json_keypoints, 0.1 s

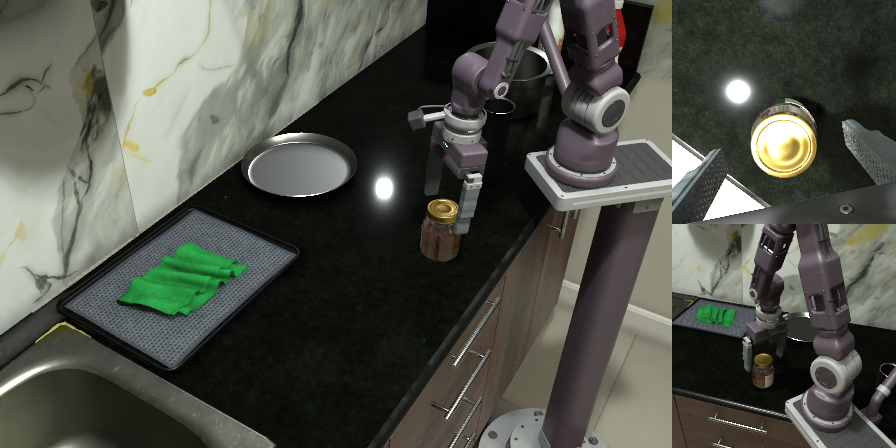R 374 29 101, 8 1 -100, 11 -99 0, 110. Camera 789 1023 883, -17 -77 -61, -98 21 0
{"arm": {"points": [364.4, 28.4, 220.7, 367.1, 93.8, 101.0, 381.8, -35.2, 101.2]}}

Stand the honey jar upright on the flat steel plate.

{"arm": {"points": [368.2, 27.7, 171.5, 372.6, 81.3, 51.9, 384.6, -23.8, 52.0]}}
